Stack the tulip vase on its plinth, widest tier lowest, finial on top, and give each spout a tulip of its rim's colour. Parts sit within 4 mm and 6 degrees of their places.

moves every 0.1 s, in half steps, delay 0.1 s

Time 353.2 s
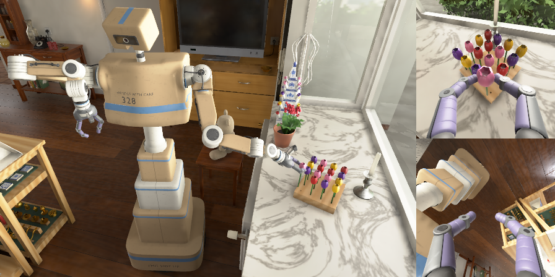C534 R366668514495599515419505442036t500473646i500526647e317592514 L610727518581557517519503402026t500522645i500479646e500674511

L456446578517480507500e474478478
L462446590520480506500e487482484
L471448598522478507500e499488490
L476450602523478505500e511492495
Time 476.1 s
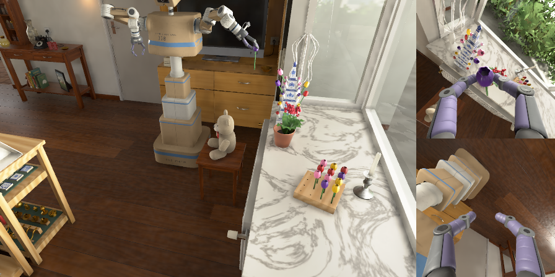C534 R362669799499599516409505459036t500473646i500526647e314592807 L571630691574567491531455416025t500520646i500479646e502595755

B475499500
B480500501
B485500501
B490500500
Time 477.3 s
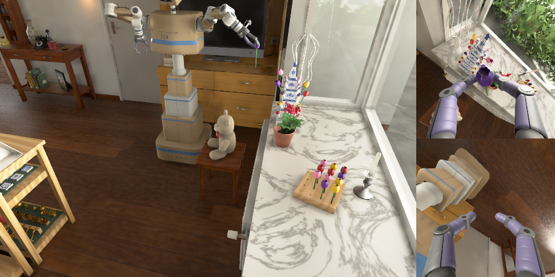C534 R365669811499599515409505459036t500473646i500526647e317592821 L574630703574567491531455416025t500520646i500479646e505595769

B516530493
B520538492
B519537492
B514529494
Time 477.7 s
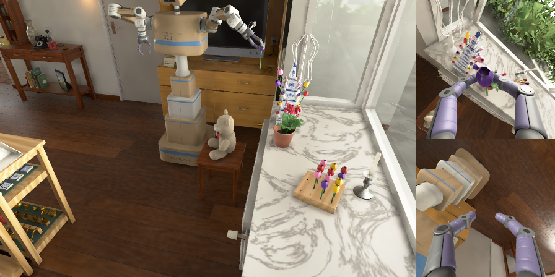C534 R375669802499599516408505461036t500473646i500526647e326592814 L582630691573567490529455416025t500520646i500479646e514595759

hold
hold
hold
hold
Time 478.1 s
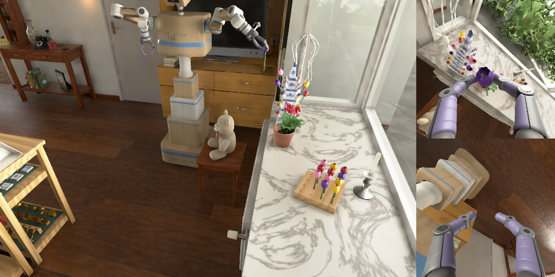C534 R378669800499599515408505462036t500473646i500526647e330592811 L584629686573567489529454416025t500520646i500479646e516594754

hold
hold
hold
hold
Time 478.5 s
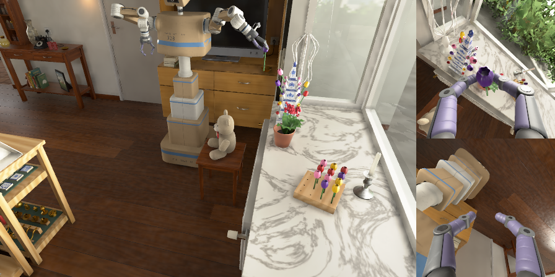C534 R379669799499599516408505462036t500473646i500526647e331592810 L586630686573567489529455416025t500520646i500479646e518595754

hold
hold
hold
B500502500
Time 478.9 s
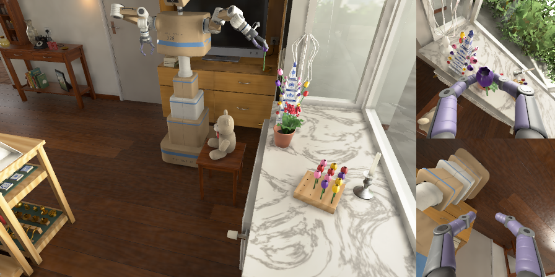C534 R378669799499599516408505462036t500473646i500526647e331592811 L585630686573567489529455416025t500520646i500479646e518595754

B500508500
B500517500
B500525499
B500533499
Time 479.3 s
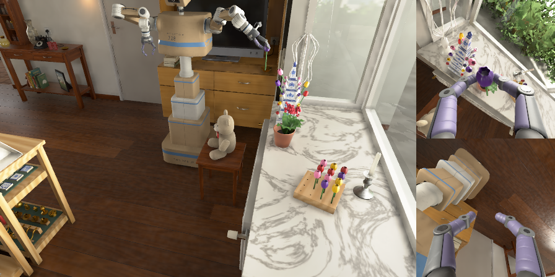C534 R382669798499599515408505462036t500473646i500526647e334592810 L589629685574567489529454416025t500520646i500479646e521595753

B500542499
B499549499
B499555498
B500560498
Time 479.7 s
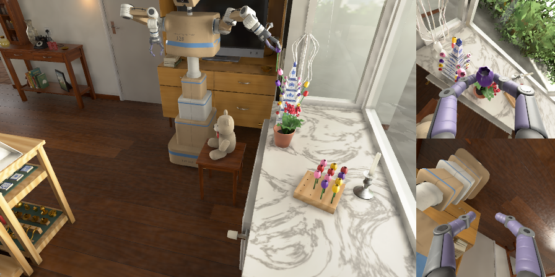C534 R400669793499599516408505462036t500473646i500526647e350592805 L606630680573567489528455416025t500520646i500479646e537595748

B500565498
B500568499
B499570499
B499571498
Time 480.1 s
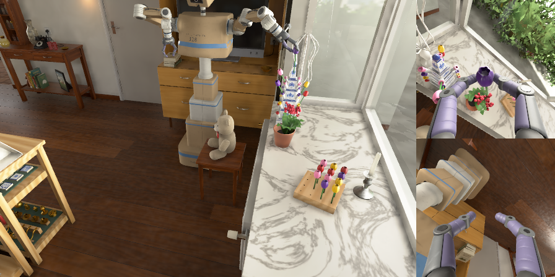C534 R427669786499599516407505463036t500473646i500526647e376592799 L632630671573567488528455415025t500520646i500479646e562595740

B499570498
B500570498
B500565499
B500560499
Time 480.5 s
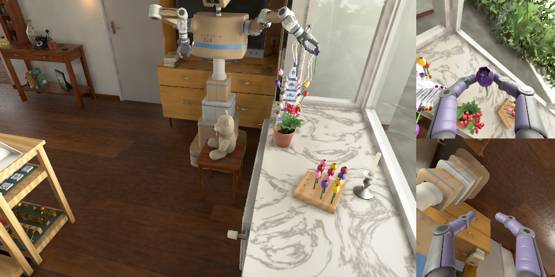C534 R455668778499599516407505463036t500473646i500526647e405592791 L660630662573567488528455415025t500520646i500479646e591595732

B499557499
B499552498
B500544498
B500537499
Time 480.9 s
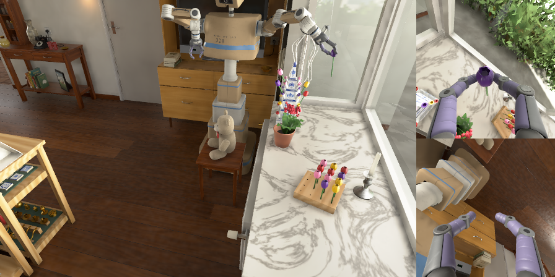C534 R477669772499599516407505464036t500473646i500526647e427592785 L682630655573567488527455415025t500520646i500479646e613594725

B500528500
B500519500
B500510499
hold
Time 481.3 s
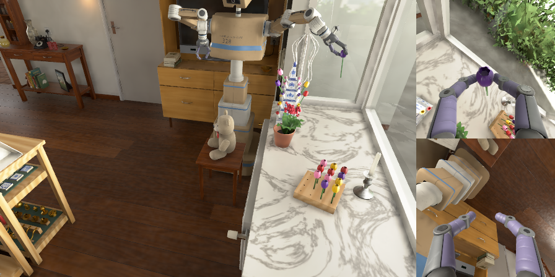C534 R487669769499599516407505464036t500473646i500526647e439592782 L692630652573567488527455415025t500520646i500479646e625594721

hold
hold
hold
hold
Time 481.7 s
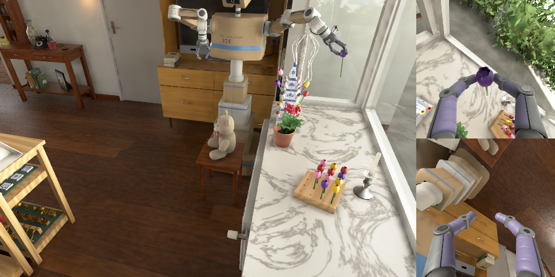C534 R487669769499599516407505464036t500473646i500526647e440592782 L691629652573567487527455415025t500520646i500479646e626594721

hold
hold
hold
L497512519503494499500
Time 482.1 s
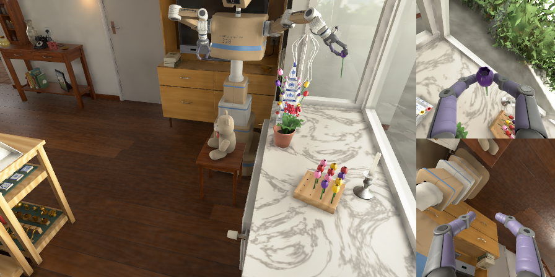C534 R488669769499599516407505464036t500473646i500526647e440592781 L692630652573567487527455415025t500520646i500479646e626595721

L494530534508486503500
L490546551512480503500
L490560566516474505500
L487566575519472508500
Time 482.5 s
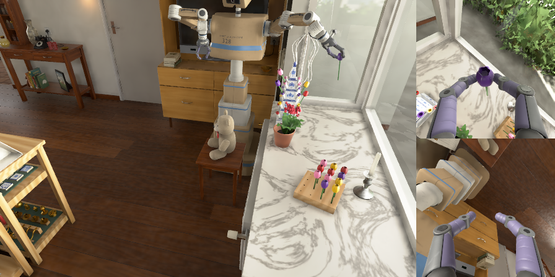C534 R488669769499599516407505464036t500473646i500526647e440592781 L691638659573569499537460416025t500520646i500479647e623596720

L487570582521470512500
L486566587522472514500
L487566589522472517500
L484562590521474519500
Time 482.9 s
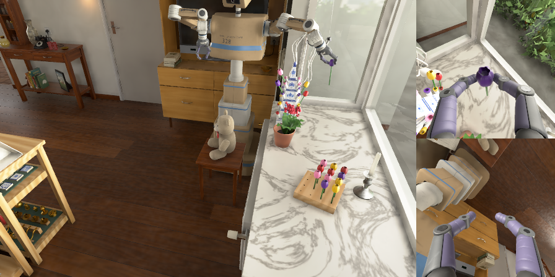C534 R487669769499599516407505464036t500473646i500526647e440592781 L688653676564573525557477421025t500520646i500479647e620599718

L483556592519474522500
L480554597517476525500
L478550598516480530500
L477544600512482532500
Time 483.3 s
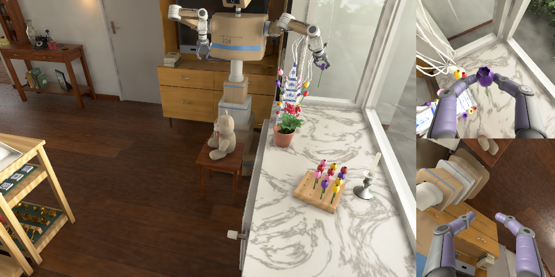C534 R488669769499599516407505464036t500473646i500526647e440592781 L684666696545577544572498430025t500520646i500479647e620599718

L477536597510486533500
L477528590506490530500
L477522578505492529500
L479518558502496523500
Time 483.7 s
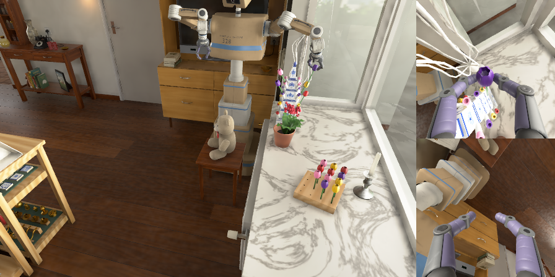C534 R488669769499599516407505464036t500473646i500526647e440592781 L679674715523582552576519438025t500520646i500479647e622597719

L484514539500498514500
L488506521500500507500
L493500510501500503500
hold
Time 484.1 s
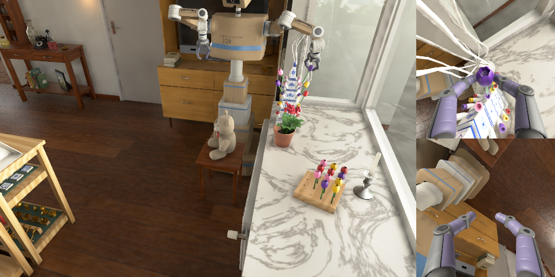C534 R488669769499599516407505464036t500473646i500526647e440592781 L675677722514584553574527438025t500520646i500479647e622596720

hold
hold
L499496504
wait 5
L499496502
hold
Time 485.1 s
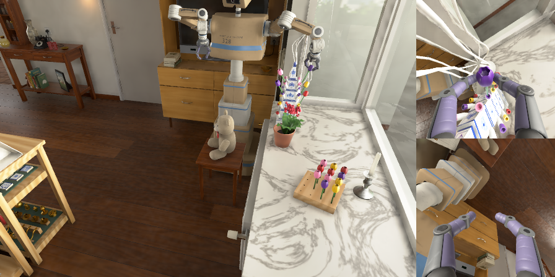C534 R488669769499599516407505464036t500473646i500526647e440592781 L675677722514583553574527439025t500520646i500479647e622596720

L499496502
hold
hold
L496510502499500502500
L493522500
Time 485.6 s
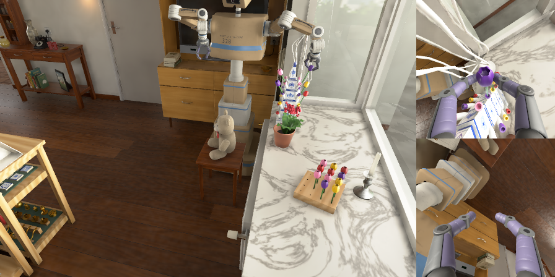C534 R488669769499599516407505464036t500473646i500526647e440592781 L675677722514584553574527439025t500520646i500479647e622596720

L489526498
L485524497498500499500
L482524498
L479522498498498496500
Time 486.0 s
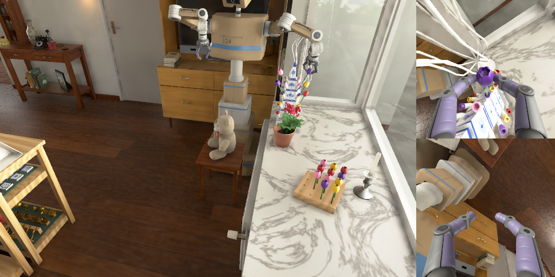C534 R488669769499599516407505464036t500473646i500526647e440592781 L673683721514584553574527439025t500520646i500479647e622599718

L481522500
L484520499
L490512501
L496502502498500499500
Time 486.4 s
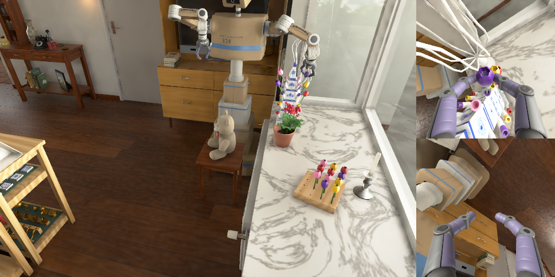C534 R487669769499599516407505464036t500473646i500526647e440592781 L670688720515584552575525439025t500520646i500479647e619602717

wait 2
Lt500492497i500512497
Lt500497499i500504499
Lt500501500i500499500
Lt500503500i500497500
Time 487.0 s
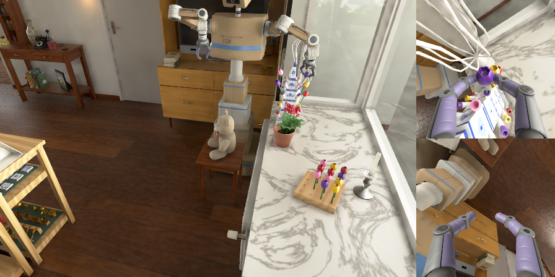C534 R487669769499599516407505464036t500473646i500526647e440592781 L670688720515584552576524439026t500521646i500478647e618602717

Lt500505500i500495500
Lt500509500i500493500
Lt500507500i500495500
Lt500504500
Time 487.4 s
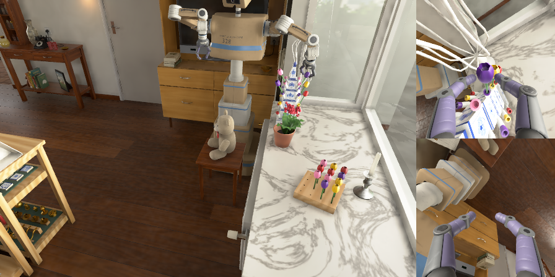C534 R487669769499599516407505464036t500473646i500526647e440592781 L670688720515584552575524439036t500526646i500473647e618602717

hold
hold
L503474499
L508452496
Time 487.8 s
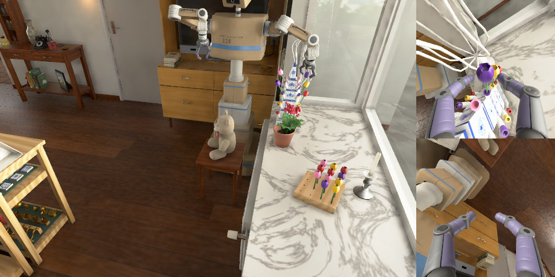C534 R487669769499599516407505464036t500473646i500526647e440592781 L670688720515584552575524439043t500530646i500471647e618602717

L510444492
L514446490499504497500
L523450479497512493500
L533454469494520491500
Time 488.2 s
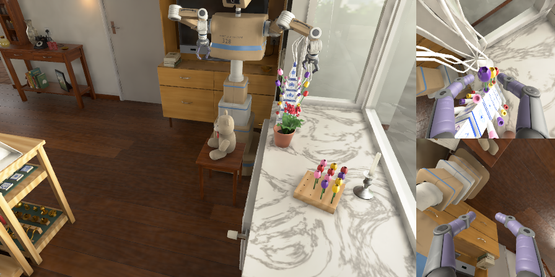C534 R488669769499599516407505464036t500473646i500526647e440592781 L673677717517584551574523437043t500530646i500471647e620596720

L542460461492526487500
L547462454488532485500
L547464450487534487500
L546466449487534487500
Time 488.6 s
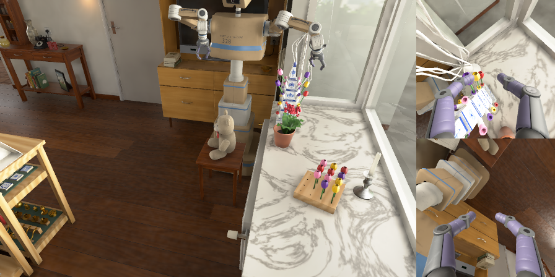C534 R487669769499599516407505464036t500473646i500526647e440592781 L682669707534585540562512422043t500530646i500471647e617596720

L547466447487536487500
L544466448486536488500
L542464446486536488500
L540460443486536488500
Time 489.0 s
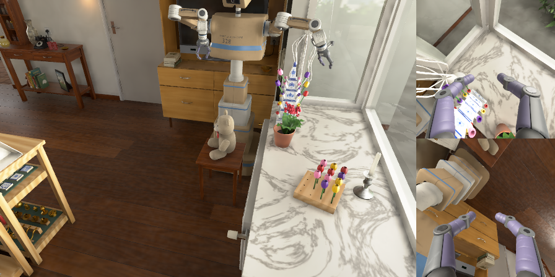C534 R487669769499599516407505464036t500473646i500526647e440592781 L693662695549585522540500408043t500530646i500471647e616597719

L536460442488536490500
L533458443488536490500
L532454440486536488500
L531452439486536488500
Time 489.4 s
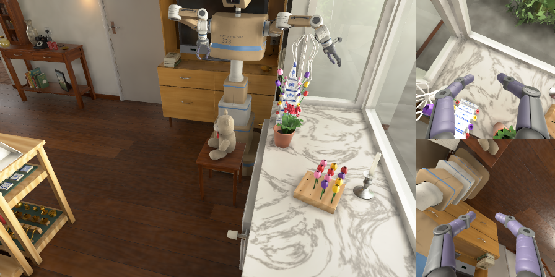C534 R488669769499599516407505464036t500473646i500526647e440592781 L701654681558582500515490402043t500530646i500471647e617597719

L526452443488532490500
L520454448488528490500
L514460457489524491500
L509468468494518491500
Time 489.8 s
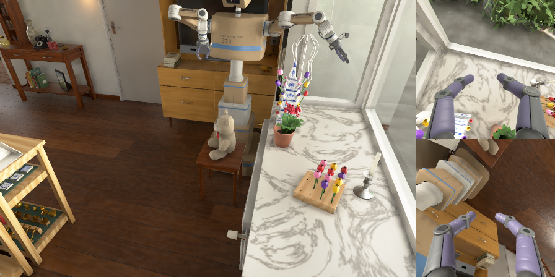C534 R488669769499599516407505464036t500473646i500526647e440592781 L706645668561576480491482402043t500530646i500471647e621595720

L504476479494512494500
L503482485496510495500
L502488494
L500494500498502499500
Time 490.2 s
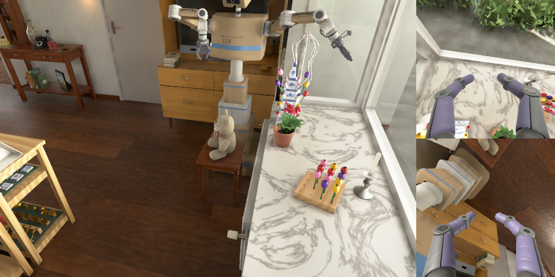C534 R488669769499599516407505464036t500473646i500526647e440592781 L708641663562573473482479404043t500530646i500471647e623595720

hold
hold
hold
B500496500
B500488500
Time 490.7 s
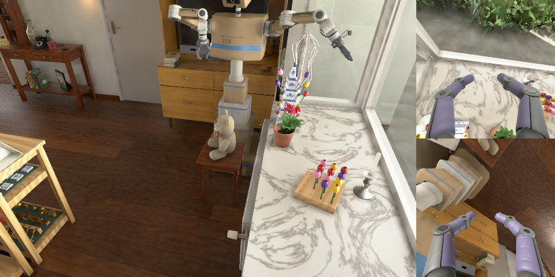C534 R488669769499599516407505464036t500473646i500526647e440592781 L708641662562573472482479404043t500530646i500471647e623595720

B500479501
B500471501
B501463501
B501455501
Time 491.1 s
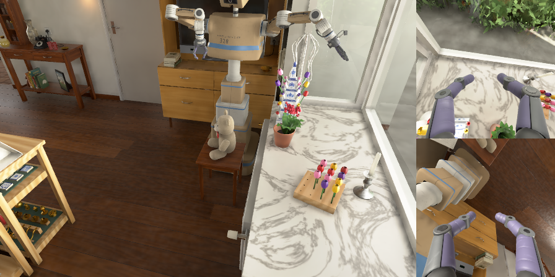C534 R480669771499599516407505464036t500473646i500526647e432592784 L701641665562573472482479404043t500530646i500471647e615594723

B501449502
B501443502
B501438502
B500434502
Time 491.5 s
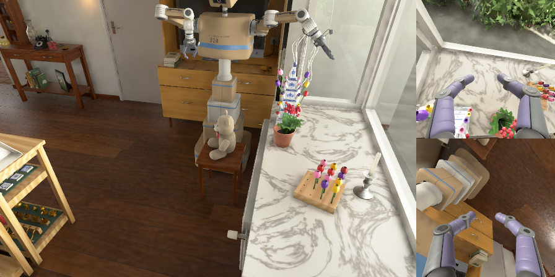C534 R460669777499599516407505463036t500473646i500526647e412592789 L681641671562573472482479404043t500530646i500471647e595595729

B500431502
B501429502
B501426502
B501426502
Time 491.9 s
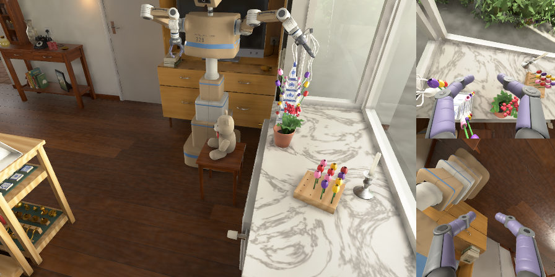C534 R433668784499599516407505463036t500473646i500526647e385592796 L655641681563573473483479404043t500530646i500471647e569595737

B501428502
B501430502
B501433502
B501438502
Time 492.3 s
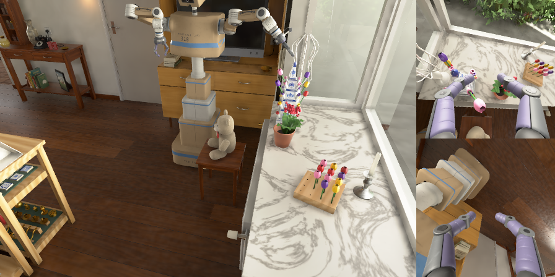C534 R403669792499599516408505462036t500473646i500526647e356592803 L626641690563573473483479404043t500530646i500471647e540595746

B501444502
B500449501
B500455501
B500463501
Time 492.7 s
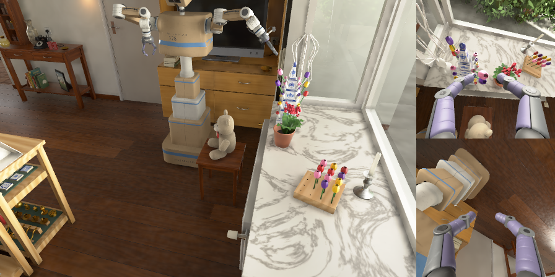C534 R380669798499599516408505462036t500473646i500526647e333592809 L603641697563573473484479404043t500530646i500471647e517595752

B501471501
B500479501
B500488501
hold
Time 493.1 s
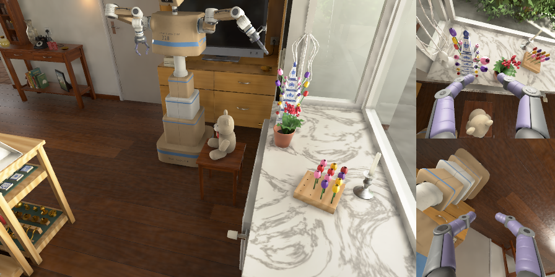C534 R367669801499599515408505461036t500473646i500526647e320592812 L590640701563573474484479404043t500530646i500471647e504595756

hold
hold
hold
hold
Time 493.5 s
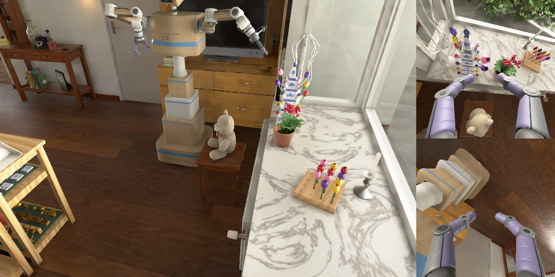C534 R367668801499599516408505461036t500473646i500526647e319592813 L590641701563573474484479404043t500530646i500471647e504595756

hold
hold
B502500500
B505500500
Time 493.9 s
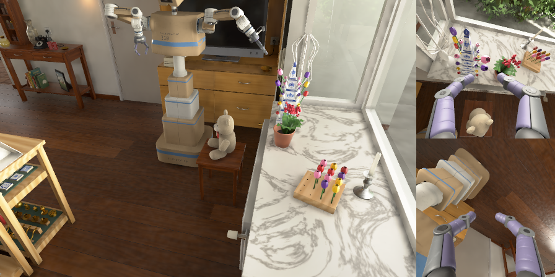C534 R367669802499599516408505461036t500473646i500526647e319592813 L590641701563573474484479404043t500530646i500471647e504595756

B507500500
B508500500
B510500500
B512499500
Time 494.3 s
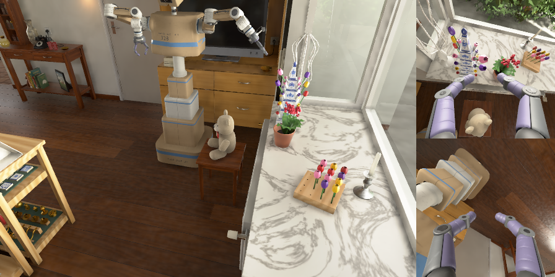C534 R366669799499599516408505461036t500473646i500526647e319592810 L589641698563573474484479404043t500530646i500471647e503595754

B515499500
B517500500
B518500500
B520500500
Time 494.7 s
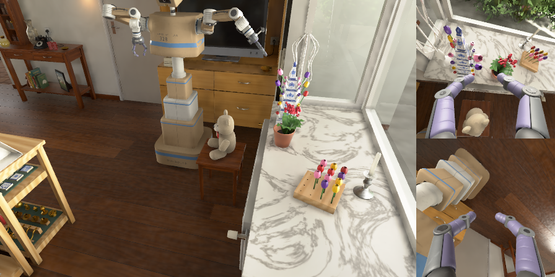C534 R364669793499599516408505461036t500473646i500526647e317592804 L587641693563573474484479404043t500530646i500471647e501595748

B522500500
B524499500
B525499501
B527500501
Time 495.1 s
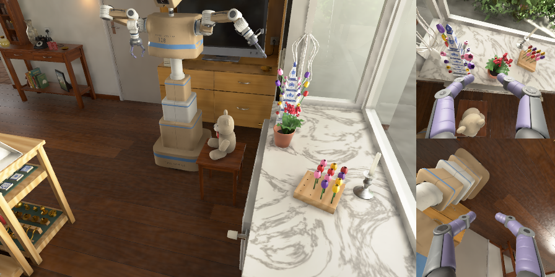C534 R362668785499599516408505461036t500473646i500526647e314592796 L585641684563573474484479404043t500530646i500471647e499595740

B529500500
B531499500
B532499500
B534499500
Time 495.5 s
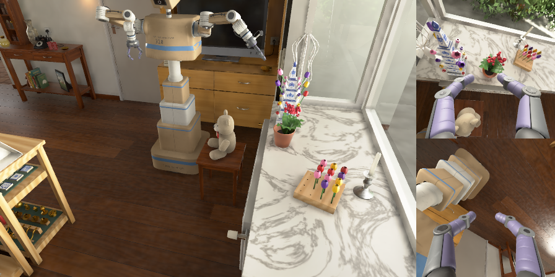C534 R359668773499599516408505461036t500473646i500526647e311592784 L582641673563573474484479404043t500530646i500471647e495595728

B535500500
B537500500
B538499500
B540499501
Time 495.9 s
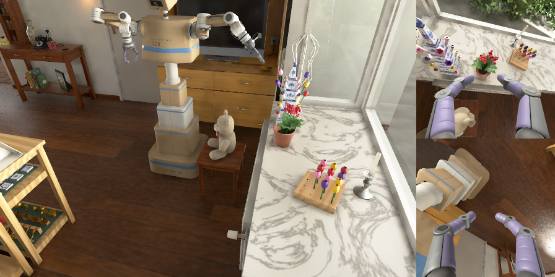C534 R354669759499599516408505461036t500473646i500526647e307592770 L578641659563573474484479404043t500530646i500471647e491595714

B540499501
B542499500
B543499500
B544500500
